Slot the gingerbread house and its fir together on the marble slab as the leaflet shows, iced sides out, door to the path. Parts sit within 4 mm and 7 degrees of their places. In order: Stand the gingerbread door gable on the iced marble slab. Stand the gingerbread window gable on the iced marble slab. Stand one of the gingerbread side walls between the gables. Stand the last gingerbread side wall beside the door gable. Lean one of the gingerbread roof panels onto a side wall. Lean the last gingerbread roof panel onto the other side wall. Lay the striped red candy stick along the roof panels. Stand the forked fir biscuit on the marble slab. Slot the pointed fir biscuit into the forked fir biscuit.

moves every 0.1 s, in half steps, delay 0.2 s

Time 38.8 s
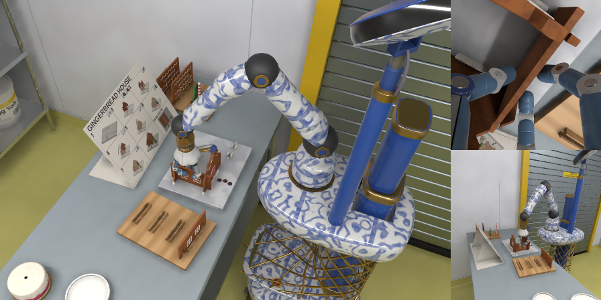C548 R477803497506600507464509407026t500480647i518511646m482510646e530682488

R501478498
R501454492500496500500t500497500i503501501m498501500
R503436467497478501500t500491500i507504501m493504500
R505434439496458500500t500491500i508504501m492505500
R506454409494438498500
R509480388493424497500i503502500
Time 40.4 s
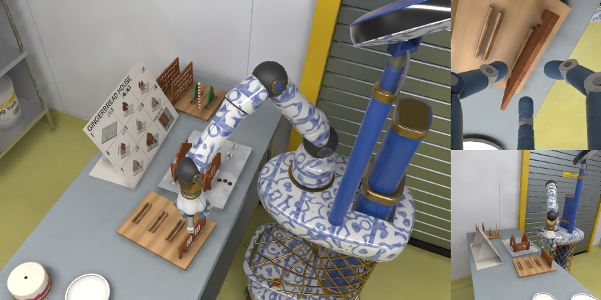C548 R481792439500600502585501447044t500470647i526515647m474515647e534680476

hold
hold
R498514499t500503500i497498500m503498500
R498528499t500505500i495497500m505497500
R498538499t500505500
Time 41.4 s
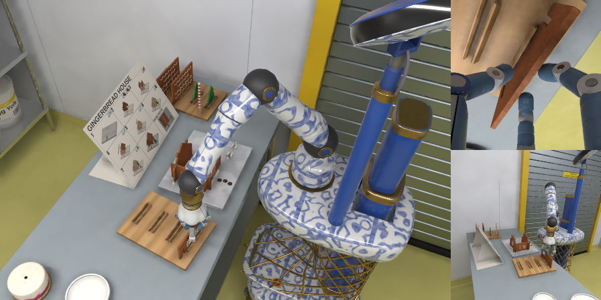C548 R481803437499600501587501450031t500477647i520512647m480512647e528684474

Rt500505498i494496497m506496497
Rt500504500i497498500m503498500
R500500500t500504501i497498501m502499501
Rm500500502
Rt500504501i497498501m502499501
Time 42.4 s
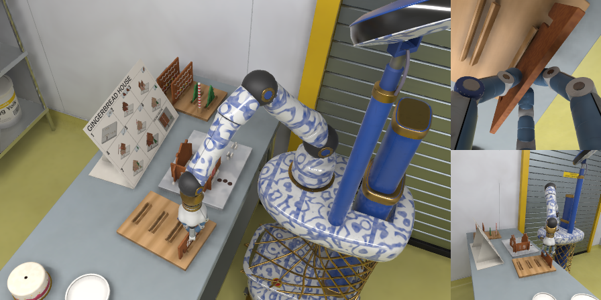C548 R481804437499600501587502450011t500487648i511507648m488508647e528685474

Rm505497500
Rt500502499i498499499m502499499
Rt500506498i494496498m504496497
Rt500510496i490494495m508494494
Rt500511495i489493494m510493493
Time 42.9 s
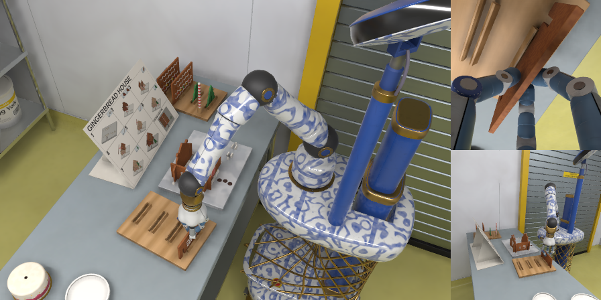C548 R481804437499600501587502450009t500485647i511506646m491506647e528685474

Rt500510495
Rm509493494
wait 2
R501476503e516488498
R500452504500506500500
R503448519500530500500
R504456537500554500500
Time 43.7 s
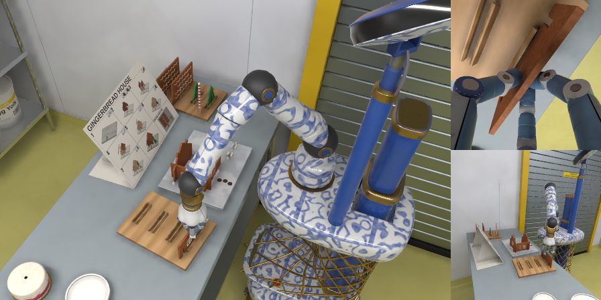C548 R481802437499600501586502450004t500487647i507506645m494506646e529684473

R504464547498568499500
R503470549498574499500
R502472551498574499500
R503472549498574499500
R505472550498574499500
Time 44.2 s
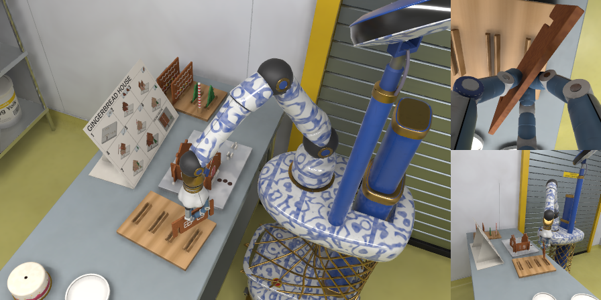C548 R482791446498600500554501416004t500487647i507506645m494506646e538677477

R505472550501574498500
R503472549501574498500
R503472549498574499500
R505472550498574499500
R505472550499572497500
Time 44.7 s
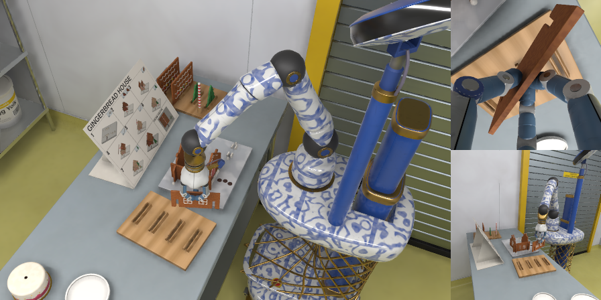C548 R483784459499600500489500401004t500487647i507506645m494506646e546672479

R503472549499572497500
R502472551498574499500
R505472550498574499500
R505472550499574497500
R503472549499574497500
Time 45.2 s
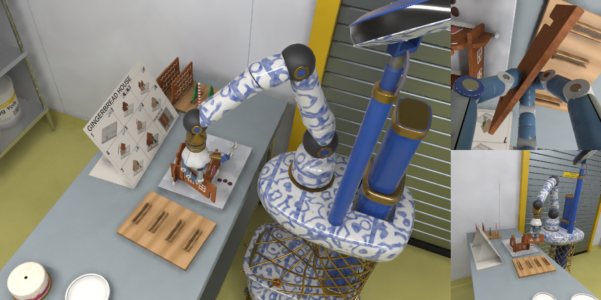C548 R484777472499600499429498430004t500487647i507506645m494506646e552669482

R503472549501574498500
R505472550501574498500
R505472550498574499500
R503472549498574499500
R503472549499574497500
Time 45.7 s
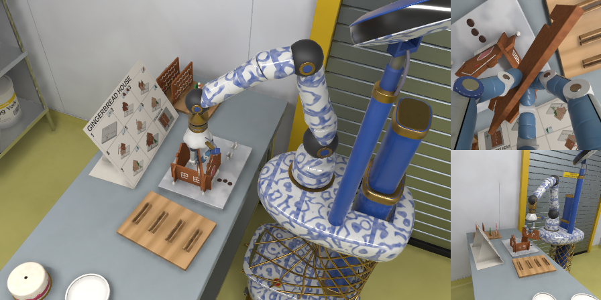C548 R485769485499600499400498491004t500487647i507506645m494506646e557668484

R505472550499574497500
R505472550499574497500
R505472550499572497500
R503472549499572497500
R503472549499574497500
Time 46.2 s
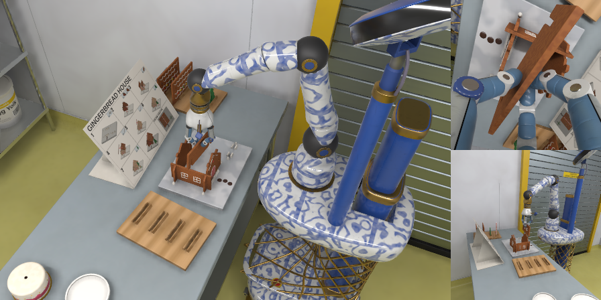C548 R486762499498600498417500556004t500487647i507506645m494506646e560667486

R503472549499574497500
R503474549499574497500
R503478549499574497500
R505488550499574497500
R505506550499572497500
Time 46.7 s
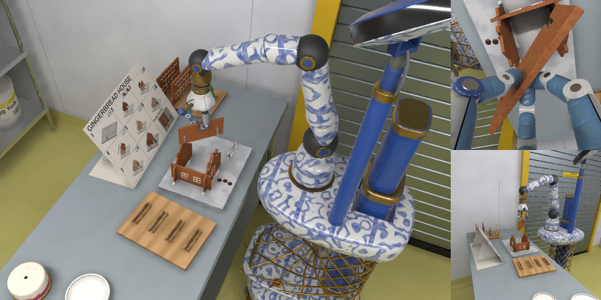C548 R487755512499600497470502595004t500487647i507506645m494506646e561667488

R504546545499566497500e469508502
R504582537499554497500e454514500
R501600522500534500500
R502598512500518500500
R503576503
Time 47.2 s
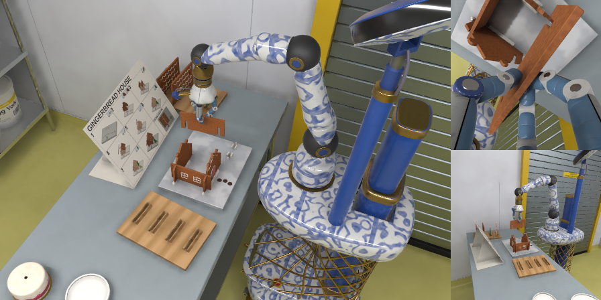C548 R488762524499600496531504595004t500487647i507506645m494506646e554669489

R502552501
R500526500
hold
R501500498
hold
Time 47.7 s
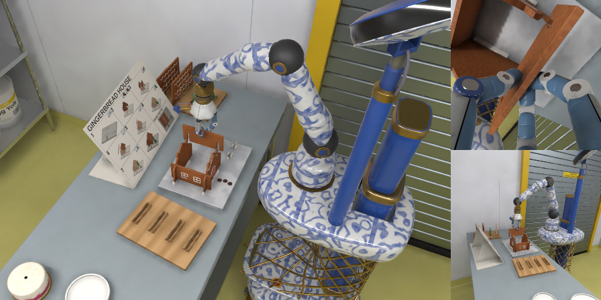C548 R488780525499600496539504592004t500487647i507506645m494506646e546672490

hold
R501502498
R502506496499500502500
R501510494
R501510494499500502500
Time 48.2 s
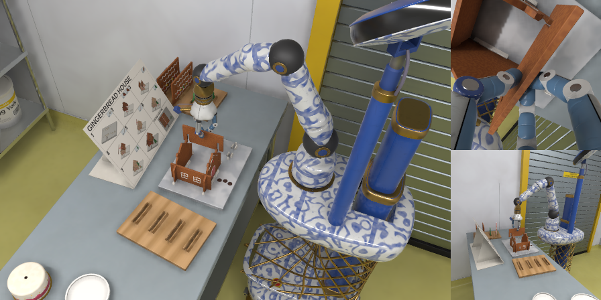C548 R488780525499600496538504592004t500487647i507506645m494506646e546672490

R501510494
R502510496
R502510496
R501510498
R500510500499500502500
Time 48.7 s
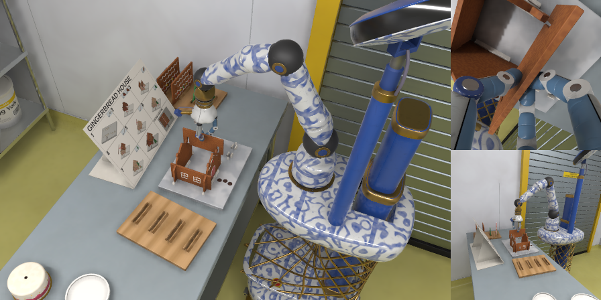C548 R489783523498600495538505592004t500487647i507506645m494506646e545673490

R500510500
R502510501
R502510501
R500510500
R500510500
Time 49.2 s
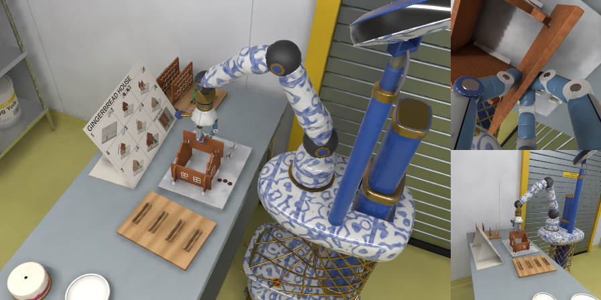C548 R489786523497600495538506592004t500487647i507506645m494506646e544673491

R500512500
R502512501
R500510500
R500510500
R500510500
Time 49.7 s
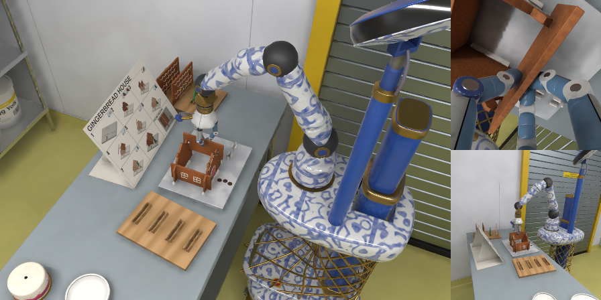C548 R489789523497600495538506592004t500487647i507506645m494506646e542674491

R500510500
R500510500
R500510500
R500510500
R500512500
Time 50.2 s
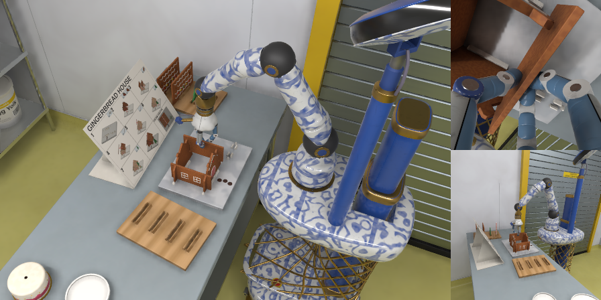C548 R489792523497600495538506592004t500487647i507506645m494506646e540675492

R500512500
R500510500
R500510500
R500512500
R500512500
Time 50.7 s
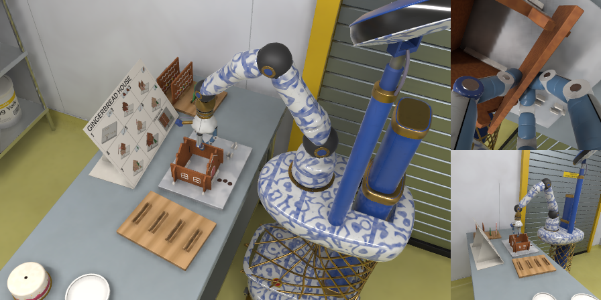C548 R489795523497600495538506592004t500487647i506506645m494506646e538676492

R500510500
R500510500
R500510500
R500510500
R501512498
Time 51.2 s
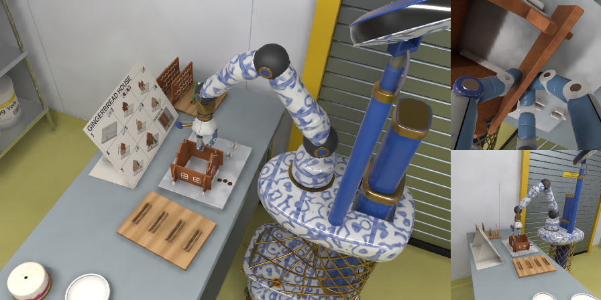C548 R489798523497600495538506592004t500487647i506506645m494506646e537678493

R501512498
R500510500
R500510500
R500510500
R502510501
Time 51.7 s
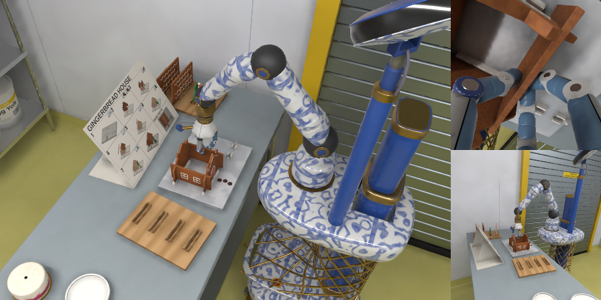C548 R489801523497600495538506592004t500487647i506506645m494506646e535679494

R500510500
R500508500
R500500500
hold
hold
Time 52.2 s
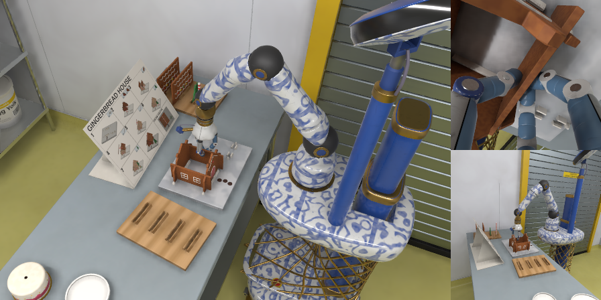C548 R489804523497600495538506592003t500487646i506506645m494506645e533680494

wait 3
Rt500509496
Rt500504498i496497498m504497498
Rt500499500i500500501m499500500
Ri501501500
Rt500499500i502501500m498501500
Rt500498500
R500500500t500497500i503501500m497502500
Rt500493499i509504500m490504500
Rt500495500i509503501
Rt500497500m493502501
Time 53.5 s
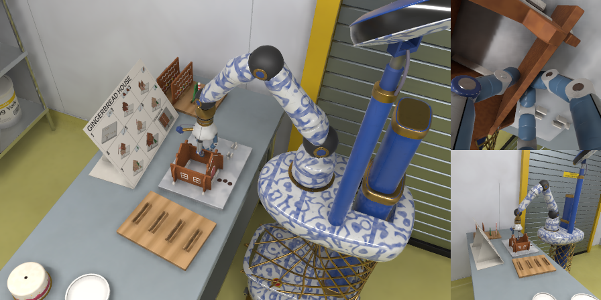C548 R489804523497600495538506592009t500484647i508507645m492507646e533680494

hold
hold
R500482500
R500464500i501500500
R500450500
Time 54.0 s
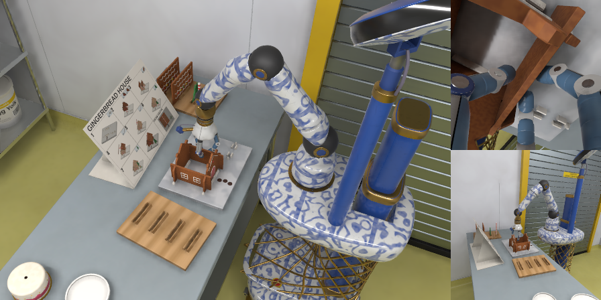C548 R489804523497600495538506592024t500479647i517510646m483510647e533680494

R500446500
R500452500
R500466500
R500484500
R500494500
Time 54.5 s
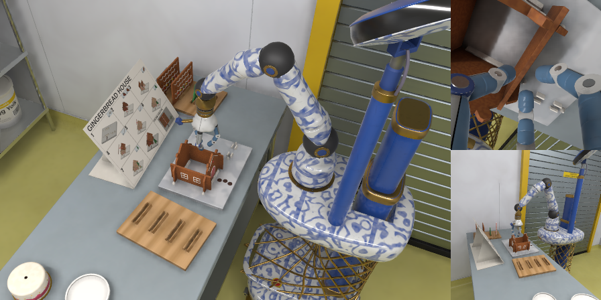C548 R489792523496600495538506592025t500479647i518510646m483510647e541675492

hold
hold
B500499500
B500492500
B500480500
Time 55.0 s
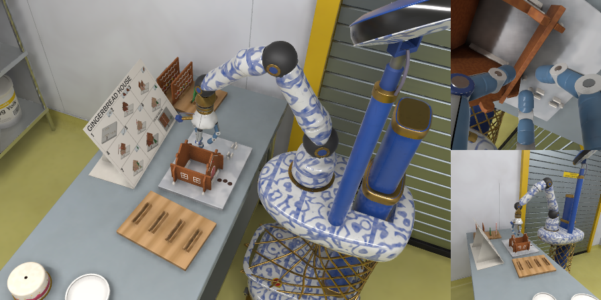C548 R489790523497600495538506592025t500479647i518510646m483510647e542674491

B499467500
B499458500
B499454501
B500454501
B500460500
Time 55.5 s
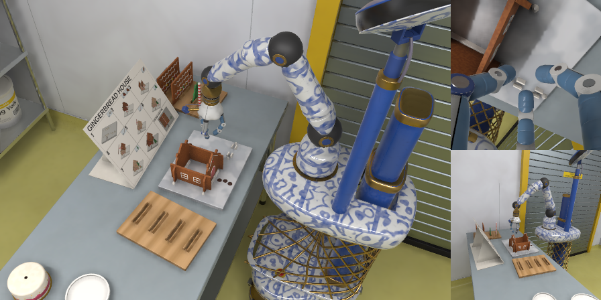C548 R495790537497600495538506592025t500479647i518510646m483510647e547674503

B500470500
R499500497 B499484500
hold
hold
hold
